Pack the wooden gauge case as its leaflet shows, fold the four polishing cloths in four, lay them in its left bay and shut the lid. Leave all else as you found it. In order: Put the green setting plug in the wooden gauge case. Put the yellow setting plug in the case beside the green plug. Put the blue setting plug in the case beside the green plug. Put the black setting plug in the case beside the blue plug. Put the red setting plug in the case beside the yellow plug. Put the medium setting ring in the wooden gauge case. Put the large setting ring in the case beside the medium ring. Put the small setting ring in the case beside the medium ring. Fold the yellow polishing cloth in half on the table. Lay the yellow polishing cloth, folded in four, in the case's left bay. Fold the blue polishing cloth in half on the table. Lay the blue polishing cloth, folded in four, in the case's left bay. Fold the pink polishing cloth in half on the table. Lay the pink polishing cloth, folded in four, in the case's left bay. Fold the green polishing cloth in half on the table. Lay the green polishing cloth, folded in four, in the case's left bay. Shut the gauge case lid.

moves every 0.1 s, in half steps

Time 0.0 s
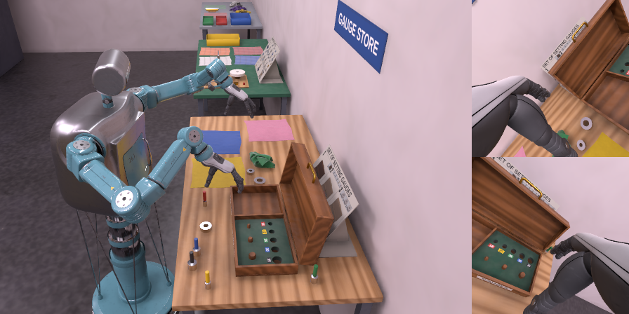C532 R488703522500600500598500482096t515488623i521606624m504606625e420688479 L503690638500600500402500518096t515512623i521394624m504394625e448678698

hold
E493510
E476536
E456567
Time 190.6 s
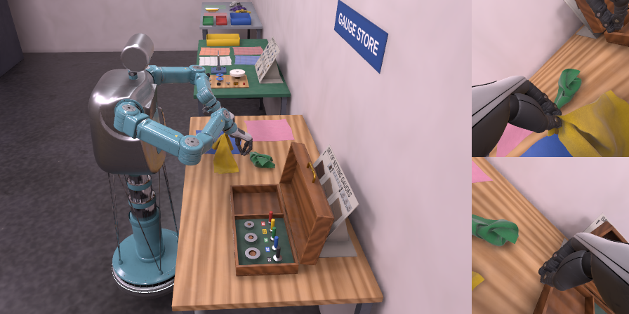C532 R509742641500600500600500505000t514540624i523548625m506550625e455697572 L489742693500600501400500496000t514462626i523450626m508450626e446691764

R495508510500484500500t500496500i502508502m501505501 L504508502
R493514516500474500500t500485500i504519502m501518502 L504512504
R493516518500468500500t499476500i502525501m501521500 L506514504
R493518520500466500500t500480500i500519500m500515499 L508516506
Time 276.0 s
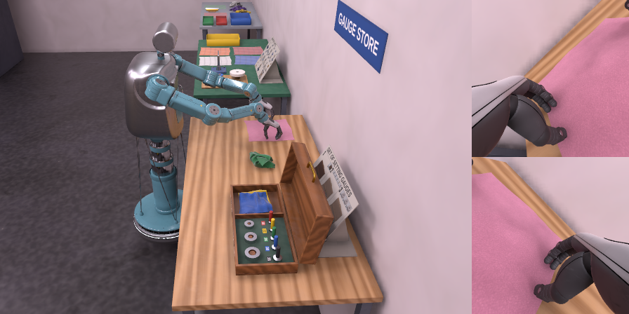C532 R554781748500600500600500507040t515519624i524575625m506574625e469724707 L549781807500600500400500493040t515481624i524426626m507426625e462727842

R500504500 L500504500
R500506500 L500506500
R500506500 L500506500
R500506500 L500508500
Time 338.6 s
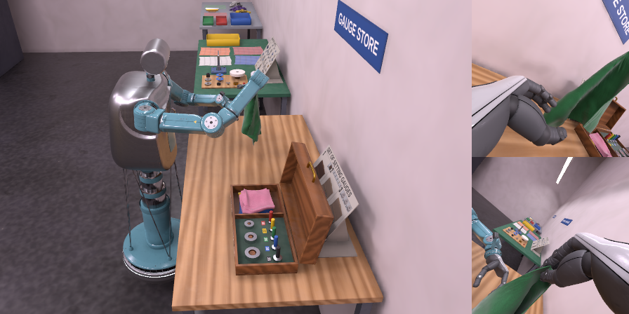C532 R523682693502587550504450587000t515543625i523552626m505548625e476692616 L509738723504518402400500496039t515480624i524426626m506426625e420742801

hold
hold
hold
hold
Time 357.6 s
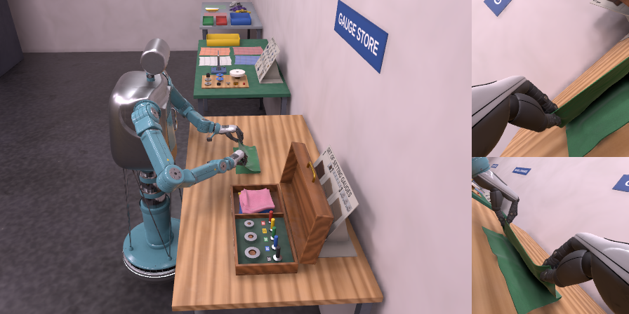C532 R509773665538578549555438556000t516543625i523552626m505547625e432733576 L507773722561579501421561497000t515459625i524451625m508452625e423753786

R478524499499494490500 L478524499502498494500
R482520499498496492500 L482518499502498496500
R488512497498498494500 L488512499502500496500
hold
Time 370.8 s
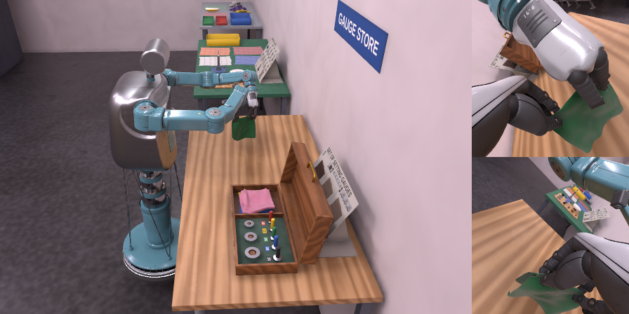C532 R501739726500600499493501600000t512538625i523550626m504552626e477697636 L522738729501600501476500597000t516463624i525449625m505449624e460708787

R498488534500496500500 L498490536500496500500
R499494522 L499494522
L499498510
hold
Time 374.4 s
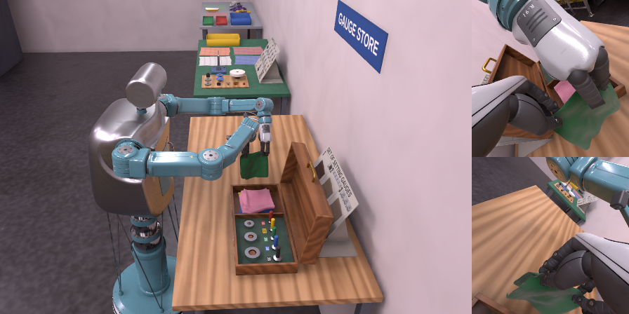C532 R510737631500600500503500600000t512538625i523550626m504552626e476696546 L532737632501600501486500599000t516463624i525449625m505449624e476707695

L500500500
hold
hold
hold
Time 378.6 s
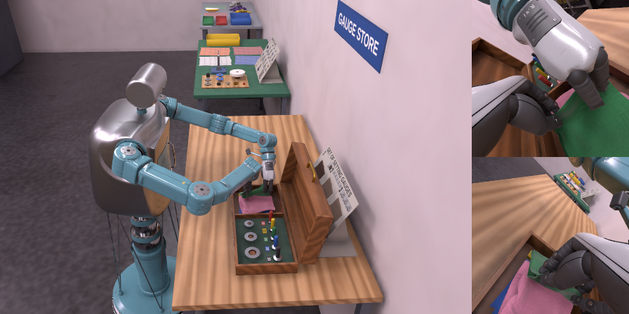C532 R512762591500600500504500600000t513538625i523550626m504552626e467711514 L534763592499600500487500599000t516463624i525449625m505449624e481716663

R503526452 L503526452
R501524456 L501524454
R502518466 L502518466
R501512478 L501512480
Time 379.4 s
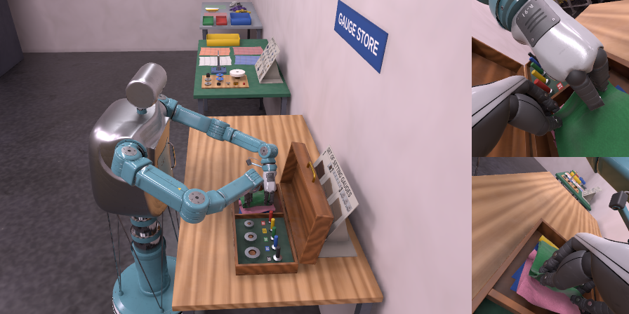C532 R513768581500600500504500600000t513538625i523550626m504552626e464713508 L534768581500600500487500599000t516463624i525449625m505449624e480716651

hold
hold
R498492506 L500490506
R499482512e506484504 L501482512
R499470518 L499470520
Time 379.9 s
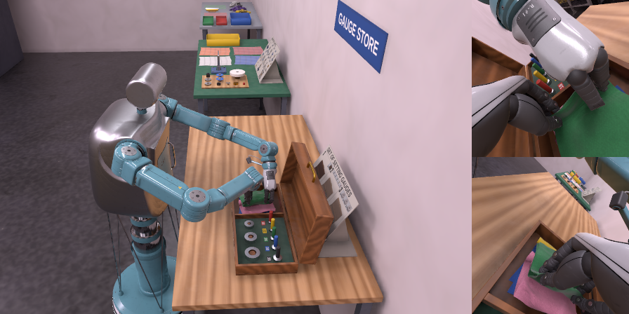C532 R513766582500600500505500600000t513538625i523550626m504552626e464712508 L534766583500600500487500599000t516463624i525449625m505449624e480716653

R497464522 L500464524
R498462526 L500462526502500498500e508484538
R498464528 L500462526
R498464528 L498464528
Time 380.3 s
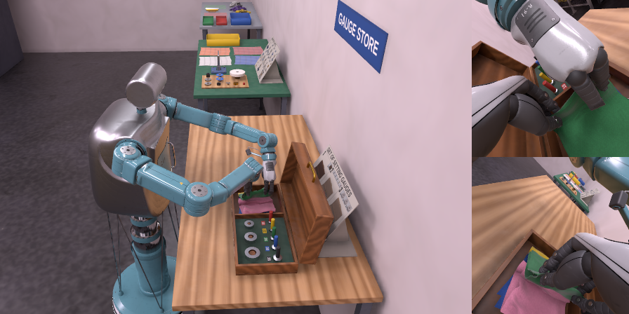C532 R513758588500600500504500600000t513538625i523550626m504552626e466708511 L534758589501600501487500599000t516463624i525449625m505449624e481713660

R498464528 L498464530
R498464528 L500464530
R498464528 L500464530
R498464530 L500466530
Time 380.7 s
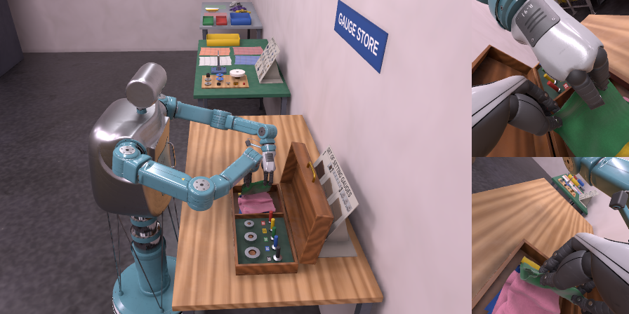C532 R512750594500600500504500600000t513538625i523550626m504552626e469705514 L534750595501600500487500599000t516463624i525449625m505449624e482711666

R498466530 L498466530
R498468532 L498468532
R498468534 L500468534
R498470536 L500470536
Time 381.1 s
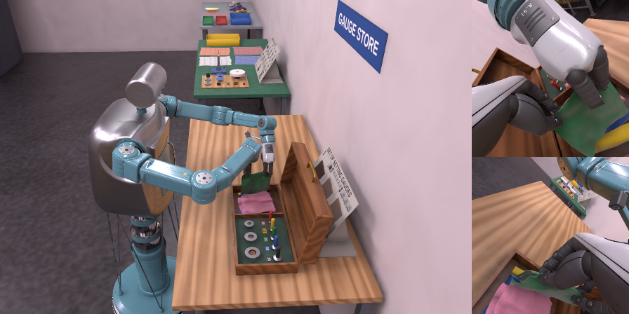C532 R512744600500600500504500600000t513538625i523550626m504552626e471701519 L534744601501600500487500599000t516463624i525449625m505449624e482709672

R498472536 L498472536
R498472536e510478525 L498472536
R498474536e510478527 L498472538
R498476538e508482528 L498474538
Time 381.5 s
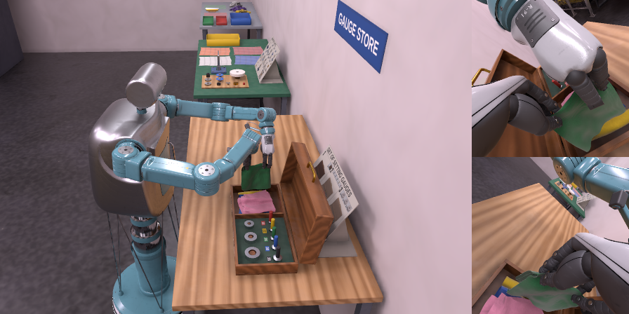C532 R512738608500600500504500600000t513538625i523550626m504552626e474697525 L533737609501600500487500599000t516463624i525449625m505449624e482707679

R497478540 L498478538
R499482540 L499484542
R499488542 L499490542
R497492544 L499494544e490494533
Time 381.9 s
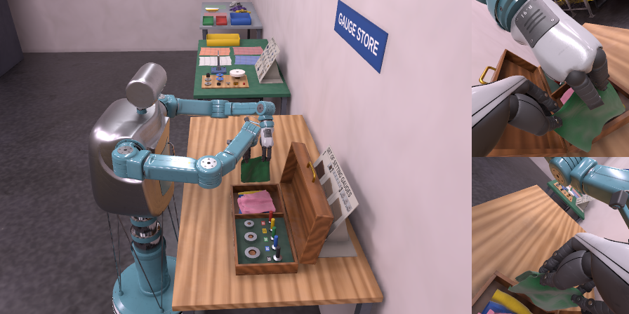C532 R511734617500600500504500600000t513538625i523550626m504552626e475695532 L533734618501600500487500599000t516463624i525449625m505449624e480706685

R497494546 L499496546e490494533
R497496546 L499496546e490496531
R497498544 L499498544
R498498532 L498498534
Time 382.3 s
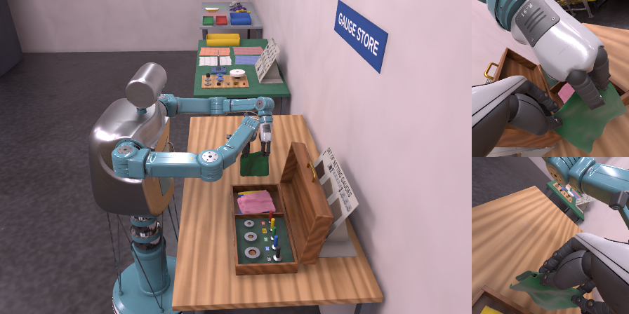C532 R511734627500600500504500600000t513538625i523550626m504552626e476694541 L533734628501600500487500599000t516463624i525449625m505449624e478705692

R499498520 L499498522
hold
R500500502
L500500500
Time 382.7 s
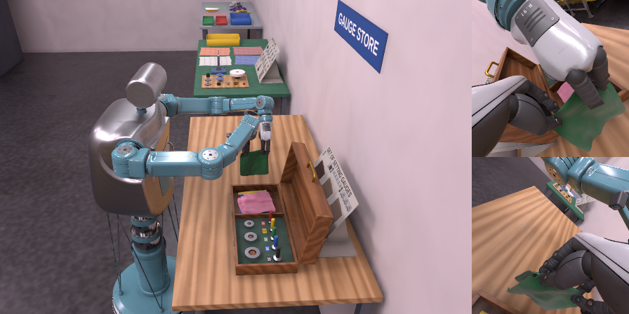C532 R511733628500600500504500600000t513538625i523550626m504552626e476694544 L532733629501600500487500599000t516463624i525449625m505449624e477705693

hold
hold
hold
hold
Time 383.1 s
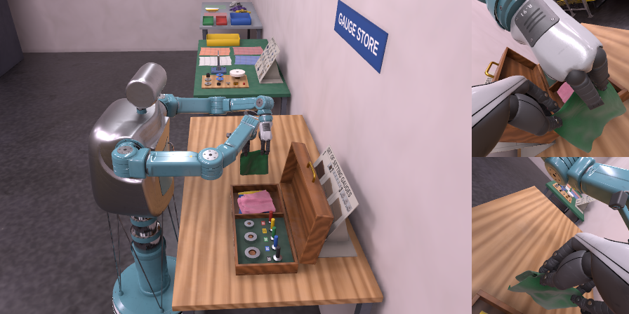C532 R511733628500600500504500600000t513538625i523550626m504552626e476694544 L532734629501600500487500599000t516463624i525449625m505449624e477705693

hold
hold
hold
hold
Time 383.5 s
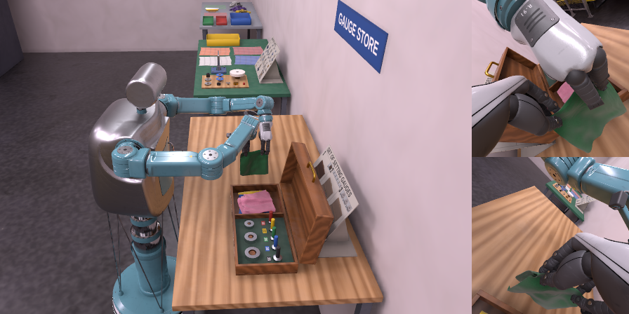C532 R511733628500600500504500600000t513538625i523550626m504552626e476694544 L532734629501600500487500599000t516463624i525449625m505449624e477705693

hold
hold
hold
hold
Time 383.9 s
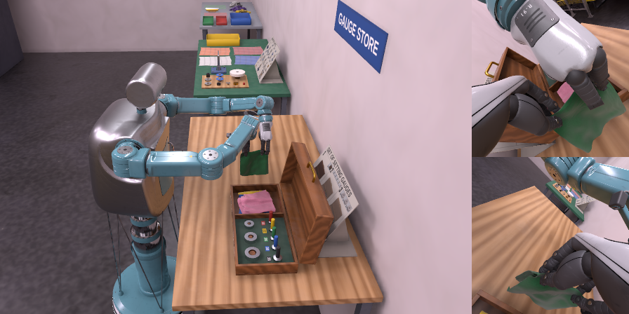C532 R511733628500600500504500600000t513538625i523550626m504552626e476694544 L532734629501600500487500599000t516463624i525449625m505449624e477705693

hold
hold
hold
R499500488 L501500488
R500500474 L502500474
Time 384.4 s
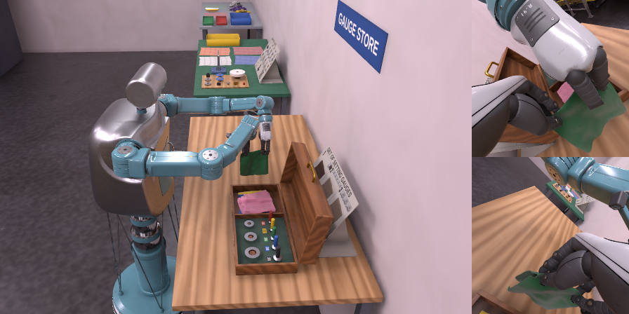C532 R511733628500600500504500600000t513538625i523550626m504552626e476694543 L532734629501600500487500599000t516463624i525449625m505449624e478705693

R501500458 L503500458
R503500448 L503500450
R501500446 L503500446
R501502446e493500448 L503500446
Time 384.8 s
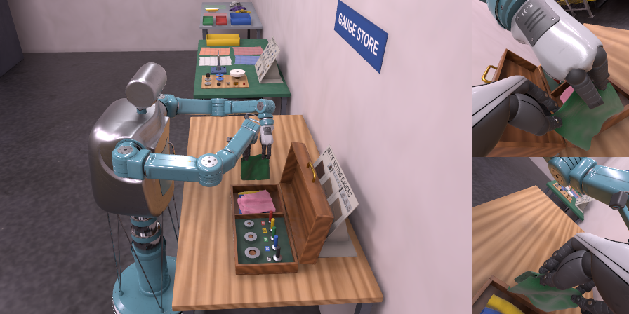C532 R511733618500600500504500600000t513538625i523550626m504552626e476695534 L533734619500600501487500599000t516463624i525449625m505449624e480705686

R502502444e491498448 L503500446498500500500
R502500444 L503500446
R503500446 L502498444
R501500446 L502500444
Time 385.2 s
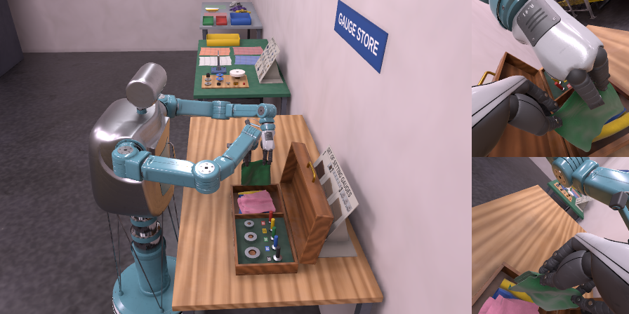C532 R512734606500600500504500600000t513538625i523550626m504552626e474695524 L533733607500600500487500599000t516463624i525449625m505449624e482704677

R500500444 L503500446
R502500444 L503500446
R503500446 L503500446500500500500
R503502446500502500500 L503500446
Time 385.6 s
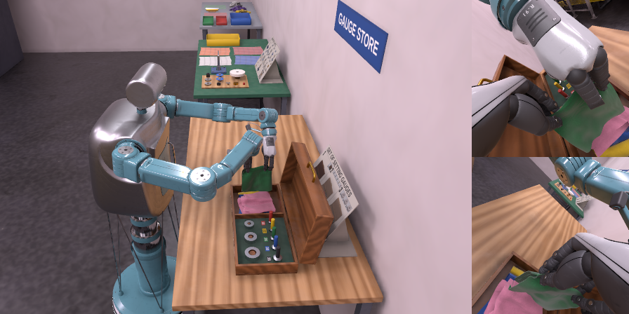C532 R512734594500600500504500600000t513538625i523550626m504552626e470696515 L534734595500600500487500599000t516463624i525449625m505449624e484703667

R502504444e481500459 L502502444
R502506444e481500461 L502504444
R501510446e482504465 L505510446
R501514452e482510469 L503514452
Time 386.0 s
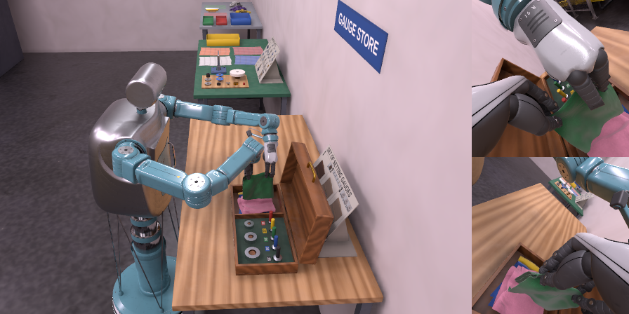C532 R512735583500600500505500600000t513538625i523550626m504552626e466697507 L534735584500600500487500599000t516463624i525449625m505449624e484701656

R502514464e487508479 L502514464
R501510478 L503510478
R499504490 L501504490
R500502496
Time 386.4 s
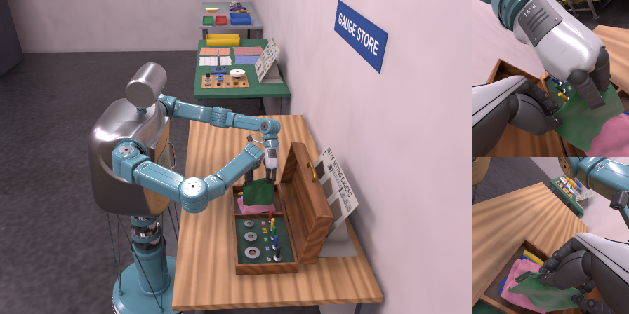C532 R513737577500600500505500600000t513538625i523550626m504552626e464698504 L534737578500600500487500599000t516463624i525449625m505449624e483700650

hold
hold
hold
hold
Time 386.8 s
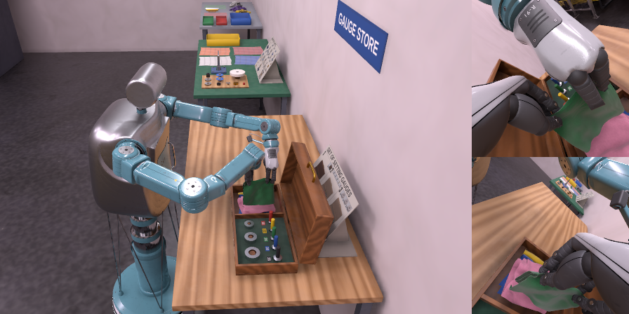C532 R513737577500600500505500600000t513538625i523550626m504552626e464698504 L534737578500600500487500599000t516463624i525449625m505449624e483700650

hold
hold
hold
hold
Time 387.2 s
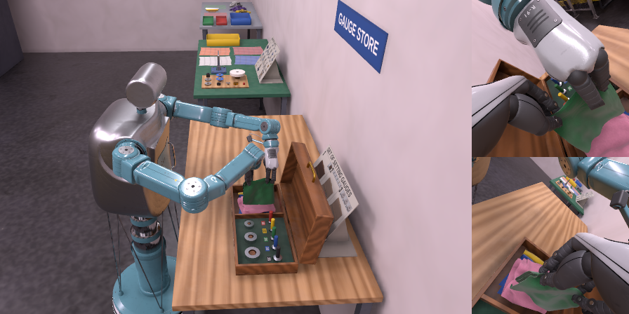C532 R513737577500600500505500600000t513538625i523550626m504552626e464698504 L534737578500600500487500599000t516463624i525449625m505449624e483700650

hold
hold
hold
hold
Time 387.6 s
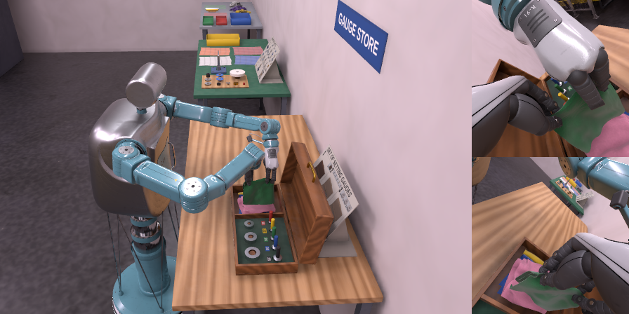C532 R513737577500600500505500600000t513538625i523550626m504552626e464698504 L534737578500600500487500599000t516463624i525449625m505449624e483700650

R500508500 L500508500
R500518502 L500518502
R500528504500498502500 L502528504
R501532508 L502532506
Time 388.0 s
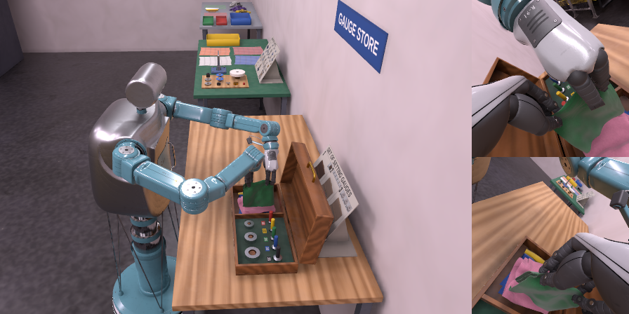C532 R513740578500600500505500600000t513538625i523550626m504552626e464700504 L534740578500600500487500599000t516463624i525449625m505449624e483702651

R501532514 L501534514
R499532520 L499534520
R500530526 L500530526e502516528
R498528528 L500528526
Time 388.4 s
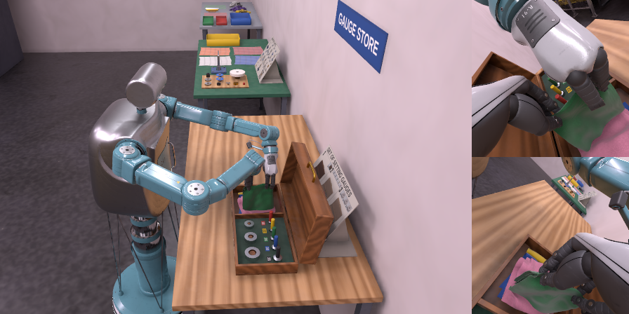C532 R513747582499600500504500600000t513538625i523550626m504552626e466704507 L534747582500600500487500599000t516463624i525449625m505449624e483707655

R498526528 L498526528500500502500
R498526528 L498528530
R498526530 L498526530
R498526530 L500526532
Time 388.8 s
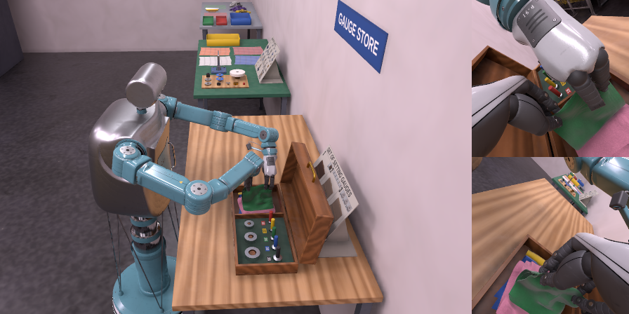C532 R513753588499600500504500600000t513538625i523550626m504552626e467706511 L534753588499600500487500599000t516463624i525449625m505449624e482711661

R498524530e507506520 L500524532
R500524530e507504520 L498524530
R498524530 L498524530
R498524532 L498524532
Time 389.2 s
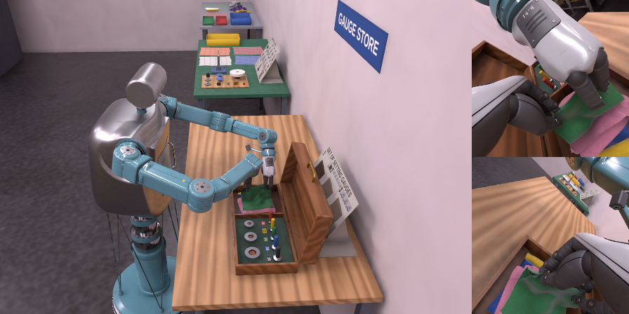C532 R512758594499600500504500600000t513538625i523550626m504552626e469708516 L534758595500600500487500599000t516463624i525449625m505449624e481714667

R498524532 L500524532
R498524532 L500526532
R498524532 L498524532
R498522532 L498522534
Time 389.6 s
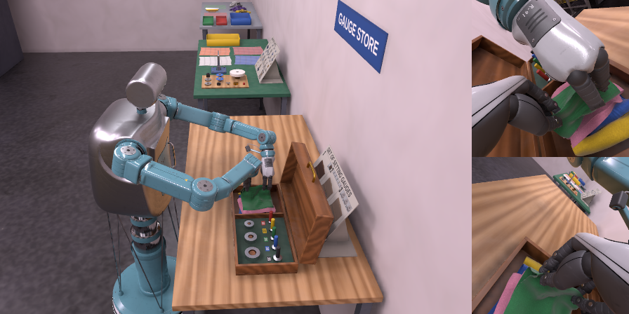C532 R512763601499600500504500600000t513538625i523550626m504552626e470711521 L533763602499600500487500599000t516463624i525449625m505449624e480718672

R498518534 L498518534
R498516532 L498518532
R498512524 L500514524
R499508516 L501508516
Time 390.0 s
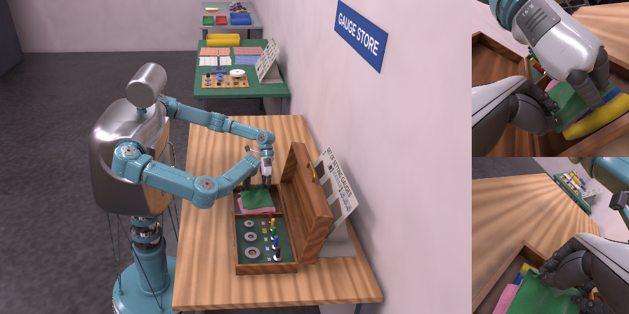C532 R512766607499600500504500600000t513538625i523550626m504552626e471713527 L533767608499600500487500599000t516463624i525449625m505449624e478720677

hold
hold
R500500500
L500500500
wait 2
Rt504519493i499493497m502492495 Lt500485494i497506497m500504497
Rt503504497i500504500m502503498 Lt499497498i499495500m501495500
